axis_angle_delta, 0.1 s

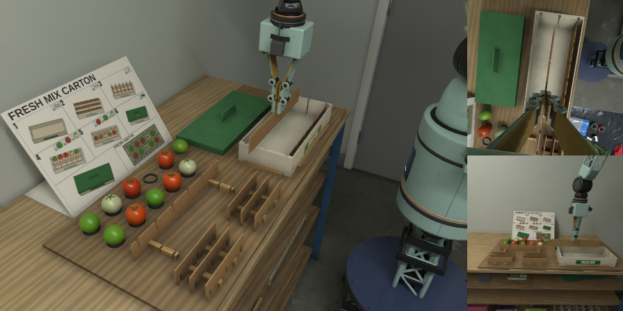R 524 250 172, 2 1 -100, -100 0 -2, 2. Base. Camera 161 1184 695, 39 -72 -58, -88 -48 1

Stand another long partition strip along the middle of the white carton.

position: -0.7 -5.1 -0.2; rotation: -1.00 0.05 -0.04 1.8; gripper: 0.0
base: 0.0 0.0 0.0
